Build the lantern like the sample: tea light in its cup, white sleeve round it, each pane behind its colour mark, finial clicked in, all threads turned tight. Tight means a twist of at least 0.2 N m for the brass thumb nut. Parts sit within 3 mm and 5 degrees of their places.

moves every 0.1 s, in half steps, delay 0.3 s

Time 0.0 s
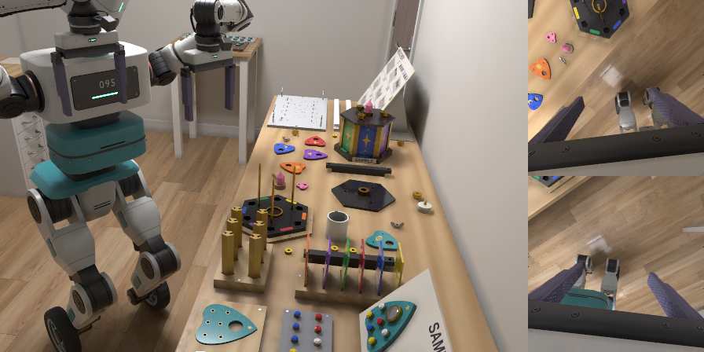C527 R405595518500600500429500430128e333543502 L468611557500600500429500430128e482556630

hold
R500496500 L500496500
R500486500e500486500 L500486500e500486500
R500474500e500472500 L500472500e500472500
R500462500e500462500 L500462500e500462500
R500452500e501458502 L500452500e497458499
R500450500e501458502 L500452500e497456499
R500458500e500460500 L500458500e500460500
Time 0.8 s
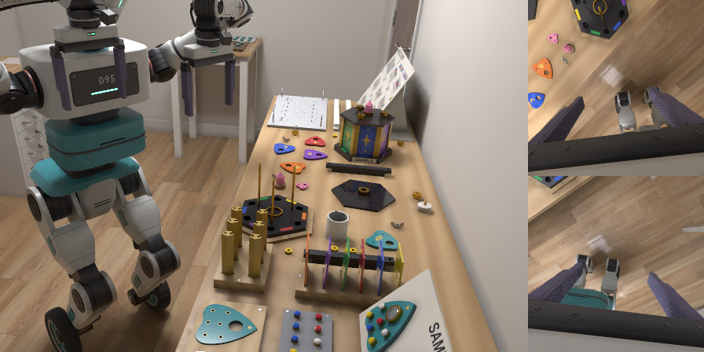C527 R405590518500600500429500430128e333537502 L468606557500600500429500430128e482551630

R500462500e500460500 L500460500e500460500
R500460500e500460500 L500460500e500460500
R500458500e500460500 L500460500e500460500
R500460500e500460500 L500460500e500460500
R500462500e500460500 L500460500e500460500
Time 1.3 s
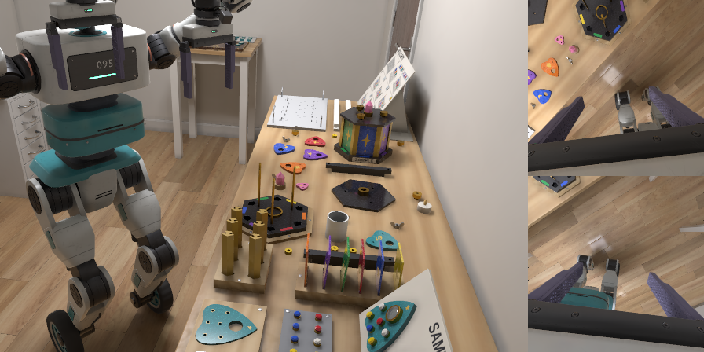C527 R405577518500600500429500430128e333526502 L468593557500600500429500430128e481540630

R500462500e500460500 L500462500e500460500
R500460500e500460500 L500462500e500460500
R500462500e500460500 L500462500e502460499
R500460500e500460500 L500458500e500460500
R500462500e499462498 L500462500e500462500
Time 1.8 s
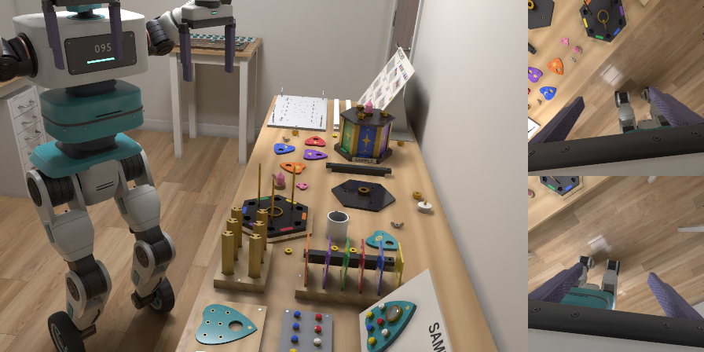C527 R405566518500600500429500430128e333515502 L468582557500600500429500430128e481529630

R500472500e499464496 L500472500e503464501
R500486500e499474496 L500486500e503476501
hold
hold
hold
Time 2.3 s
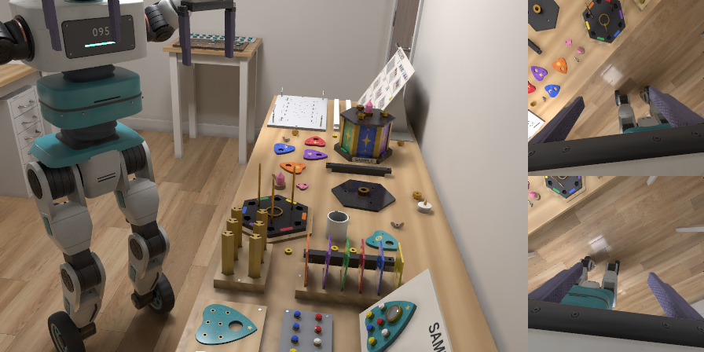C527 R405558518500600500429500430128e333506502 L468574557500600500429500430128e482519630

hold
hold
B506500500
B516500500
B527500500
B537500500
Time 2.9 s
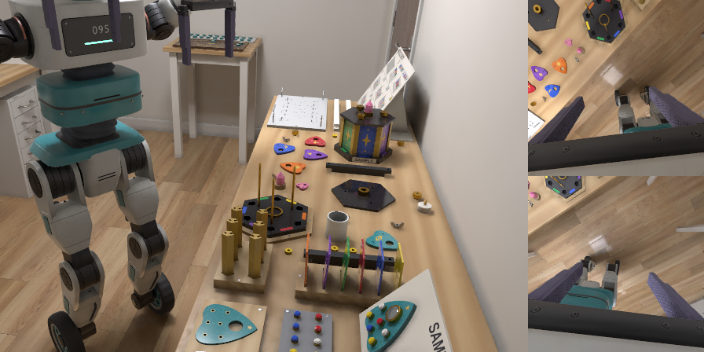C527 R405558518500600500429500430128e333506501 L468574557500600500429500430128e482519630

B546500500
B554500500
B559500500
B563500500
B566500500
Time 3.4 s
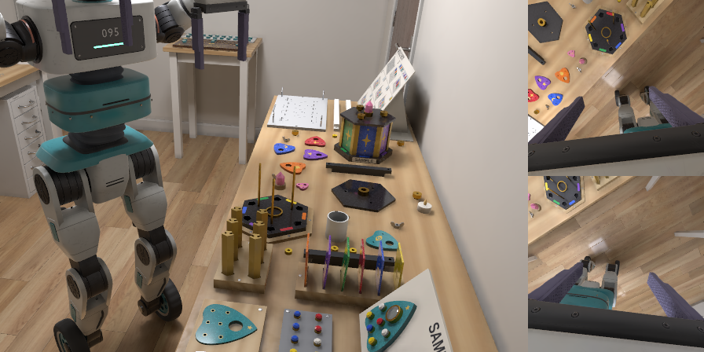C527 R418558505500600500429500430128e348506486 L481574544500600500429500430128e497519615

B567500500
B566500500
B563500500
B559500500
B553500500
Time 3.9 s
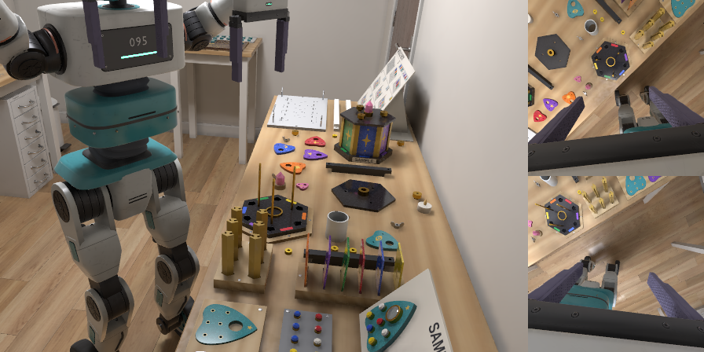C527 R443558479500600500429500430128e373506460 L506574519500600500429500430128e522519589

B545500500
B537500500
B528500500
B517500500
hold
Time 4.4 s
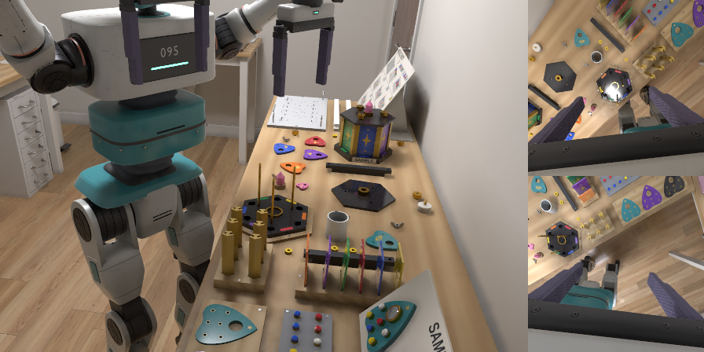C527 R463558458500600500429500430128e393506441 L526574498500600500429500430128e542519569

hold
hold
hold
hold
hold
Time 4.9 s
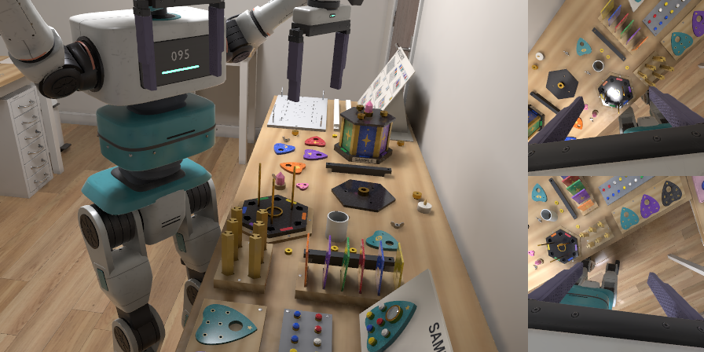C527 R467558455500600500429500430128e396506438 L530574494500600500429500430128e544519566

hold
R485510486500502500500 L516516509500496500496
R468522469500506500500 L537534517500492500489
R451532451500510500500 L559554524500488500500
R438540437500512500500e431538473 L574566531499486498481
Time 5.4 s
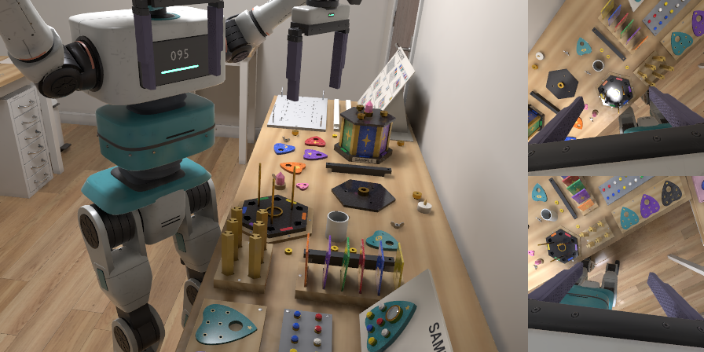C527 R467558454500600500429500430128e394506437 L531574494500600500429500430128e545520567

R429546429500512500500e423546474 L581574538499484498500
R426546428500512500500e424554476 L583576539499482498488
R426548426501514502500e427560479 L585576538499482498500
R426548426499514503500e431564484 L587576538499482498493
R426548426498512501500e436580480 L586576540499482498500
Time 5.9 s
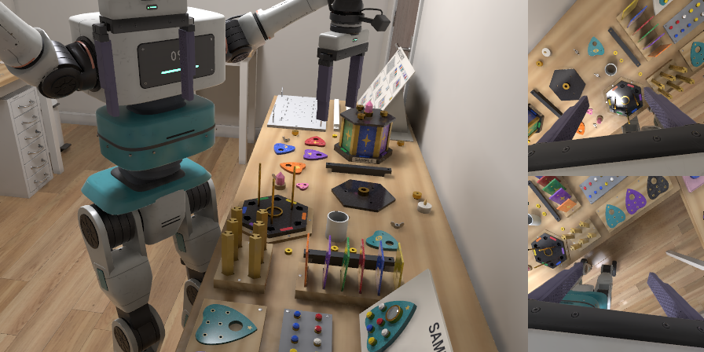C527 R451569438501600500422501437128e376518430 L549591502501600500439500421102e552531578

R426548426498512501500 L584576541499482498492
R429546429499514503500 L585576538499482498500
R436540437499512503500 L585578538499482498492e506532517
R451530451499510503500 L585578538499482496500e506528511
R467520467 L585574538499482496493e506530506
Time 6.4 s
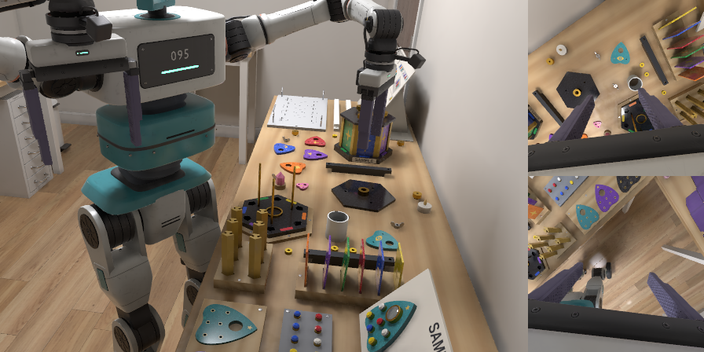C527 R431582419501600500415501447128e358539426 L572612513501600499453500412087e555543587

R484510484 L585576538499482498500e508530497
L585578538499482498492
R502498499500502500500 L587576538499482496500e510542486
L585574538499484496493e511550482
R500500500500500500500 L580572536499484498500
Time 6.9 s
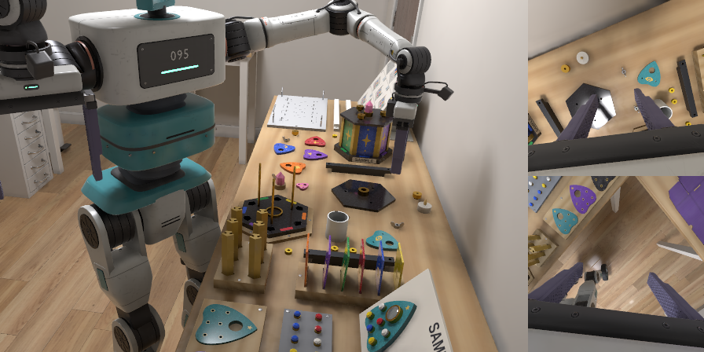C527 R422588409500600500412500452128e353546426 L595633524502600499469500405064e557551587

R500500500 L574566531499484498497
L558550522499488496500
L538532512499492496500
L518516504
hold
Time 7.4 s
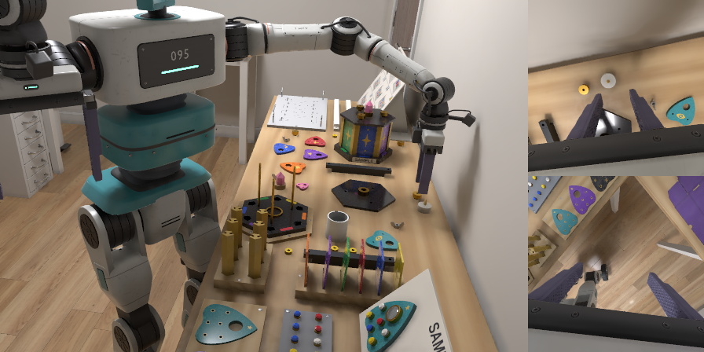C527 R422588409500600500412500453128e353546426 L617653534503600500484500401054e559563579

hold
hold
L497514499
L496528499
L497540499
